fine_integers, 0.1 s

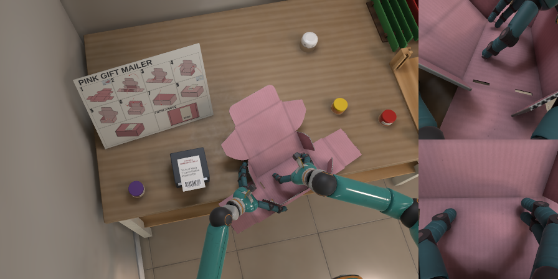R 560 -85 822, 52 7 -85, 22 -97 5, 97, tips 0 -57 145, 12 56 147, -12 57 146. L 528 20 826, 28 -83 -48, -93 -36 7, 126, tips 0 102 125, 12 -102 129, -12 -102 129. Base. Camera 308 309 2146, 32 -12 -94, -35 -94 0
55955,-8548,82225,-29920,-3533,-8525,9697,0,-5746,14542,1151,5583,14666,-1152,5739,14646,52787,2023,82612,18938,-12431,10637,12610,0,10212,12527,1151,-10172,12893,-1152,-10229,12854,0,0,0

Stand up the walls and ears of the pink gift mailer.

55716,-8760,80567,-30055,-3723,-8204,8154,0,-5185,14639,1152,5551,14611,-1151,4335,14846,53722,754,82716,18146,-12998,9942,12610,0,10274,12573,1152,-10230,12837,-1152,-10249,12838,6,-10,-1
